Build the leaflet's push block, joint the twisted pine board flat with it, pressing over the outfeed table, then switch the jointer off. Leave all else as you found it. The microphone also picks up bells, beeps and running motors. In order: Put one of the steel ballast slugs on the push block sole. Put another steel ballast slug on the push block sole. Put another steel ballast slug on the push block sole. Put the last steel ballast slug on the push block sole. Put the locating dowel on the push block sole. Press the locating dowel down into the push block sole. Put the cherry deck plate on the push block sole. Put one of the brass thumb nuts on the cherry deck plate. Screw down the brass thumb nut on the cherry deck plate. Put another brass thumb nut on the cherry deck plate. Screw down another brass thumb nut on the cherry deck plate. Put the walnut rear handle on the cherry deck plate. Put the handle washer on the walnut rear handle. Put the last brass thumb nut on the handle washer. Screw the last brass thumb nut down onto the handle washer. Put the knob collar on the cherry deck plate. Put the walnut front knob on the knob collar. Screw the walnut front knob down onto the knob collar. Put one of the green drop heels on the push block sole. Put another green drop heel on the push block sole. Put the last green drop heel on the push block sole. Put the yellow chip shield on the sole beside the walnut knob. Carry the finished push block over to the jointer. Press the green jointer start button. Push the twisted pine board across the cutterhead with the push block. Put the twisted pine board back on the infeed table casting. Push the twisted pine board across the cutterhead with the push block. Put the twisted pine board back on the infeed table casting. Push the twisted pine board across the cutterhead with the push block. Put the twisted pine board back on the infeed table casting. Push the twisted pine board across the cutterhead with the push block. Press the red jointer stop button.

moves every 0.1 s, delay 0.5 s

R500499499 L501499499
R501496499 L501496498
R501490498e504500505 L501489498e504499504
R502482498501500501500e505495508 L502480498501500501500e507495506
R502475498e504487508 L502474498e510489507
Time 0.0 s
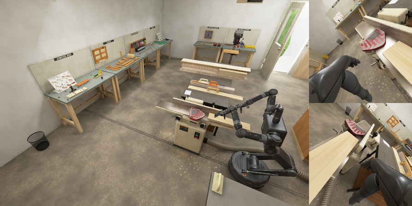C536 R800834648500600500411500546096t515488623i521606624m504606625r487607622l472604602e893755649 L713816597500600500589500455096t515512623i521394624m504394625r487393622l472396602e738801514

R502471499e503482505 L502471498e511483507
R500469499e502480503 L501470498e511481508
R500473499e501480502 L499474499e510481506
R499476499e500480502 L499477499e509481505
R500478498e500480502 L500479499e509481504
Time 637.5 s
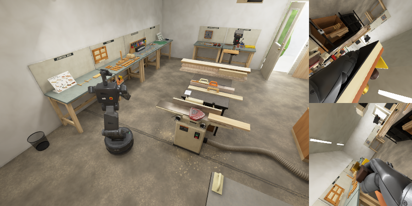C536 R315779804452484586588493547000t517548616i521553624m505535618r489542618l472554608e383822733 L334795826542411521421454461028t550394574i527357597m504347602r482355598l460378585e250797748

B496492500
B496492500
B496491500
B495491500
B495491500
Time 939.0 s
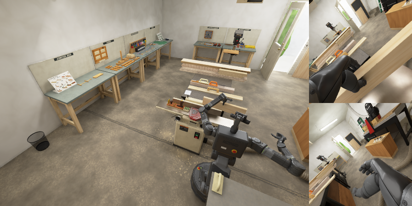C536 R844814521490520598599500510057t515511625i521583626m504583626r488584622l472585609e792787404 L735790637509599510433514427023t515473625i519434625m504435626r487437622l472438609e653793602

hold
hold
Li498531486m500514495
hold
hold
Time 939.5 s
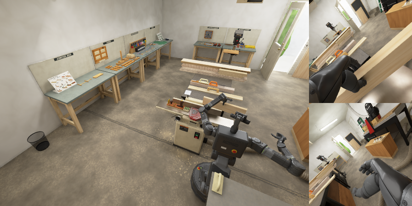C536 R844814521490520598599500510057t515511625i521583626m504583626r488584622l472585609e792787404 L735790637509599510433514427024t515473625i522434626m504435626r487437622l472438609e653793602

hold
Li500533485l502503499
hold
hold
Lt503447468i498531485
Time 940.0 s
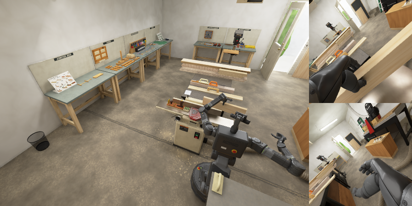C536 R844814521490520598599500510057t515511625i521583626m504583626r488584622l472585609e792787404 L735790637509599510433514427024t515473624i520434626m504435626r487437622l472438609e653793602

hold
hold
hold
hold
hold
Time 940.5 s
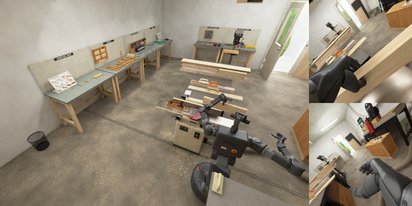C536 R844814521490520598599500510057t515511625i521583626m504583626r488584622l472585609e792787404 L735790637509599510433514427024t514474625i522435626m504435626r487436622l472437609e653793602

hold
hold
hold
hold
hold
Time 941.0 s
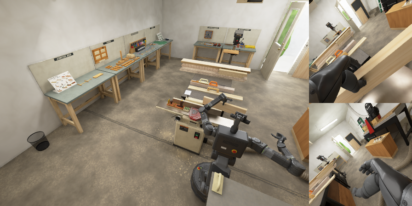C536 R844814521490520598599500510057t515511625i521583626m504583626r488584622l472585609e792787404 L735790637509599510433514427024t514474625i522435626m504435626r487436622l472437609e653793602

hold
hold
hold
hold
Lt505447468i498531486r501507498
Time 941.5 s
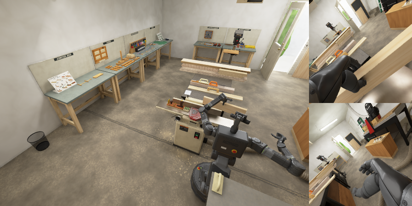C536 R844814521490520598599500510057t515511625i521583626m504583626r488584622l472585609e792787404 L735790637509599510433514427024t514474625i522435626m504435626r487436622l472437609e653793602

hold
hold
hold
hold
hold
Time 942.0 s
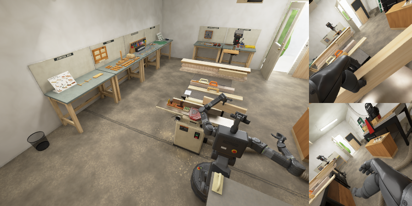C536 R844814521490520598599500510057t515511625i521583626m504583626r488584622l472585609e792787404 L735790637509599510433514427024t514474625i522435626m504435626r487436622l472437609e653793602

hold
hold
hold
hold
hold
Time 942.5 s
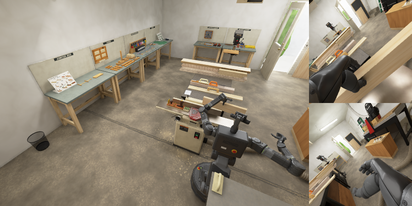C536 R844814521490520598599500510057t515511625i521583626m504583626r488584622l472585609e792787404 L735790637509599510433514427023t515473625i519434626m503435626r487437622l472439609e653793602

hold
hold
hold
hold
hold
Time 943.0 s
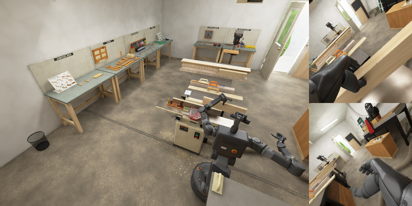C536 R844814521490520598599500510057t515511625i521583626m504583626r488584622l472585609e792787404 L735790637509599510433514427023t515473625i519434626m503435626r487437622l472439609e653793602

hold
hold
hold
hold
hold
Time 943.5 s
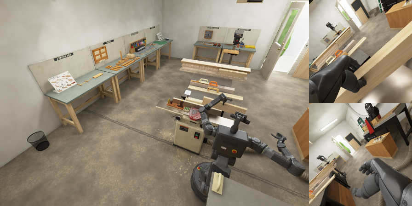C536 R844814521490520598599500510057t515511625i521583626m504583626r488584622l472585609e792787404 L735790637509599510433514427023t515473625i519434626m503435626r487437622l472439609e653793602

hold
hold
Lt504447468i500532485l500503499
hold
hold
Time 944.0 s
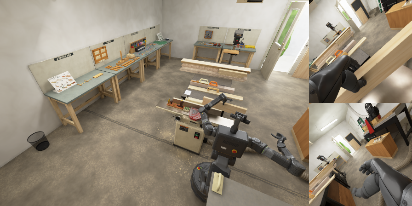C536 R844814521490520598599500510057t515511625i521583626m504583626r488584622l472585609e792787404 L735790637509599510433514427023t515473625i519434626m503435626r487437622l472439609e653793602

hold
Li498531486l501504499
hold
hold
hold
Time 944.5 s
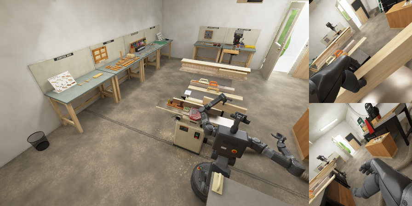C536 R844814521490520598599500510057t515511625i521583626m504583626r488584622l472585609e792787404 L735790637509599510433514427024t515473625i522434626m504435626r487437622l472438609e653793602

hold
hold
hold
hold
hold
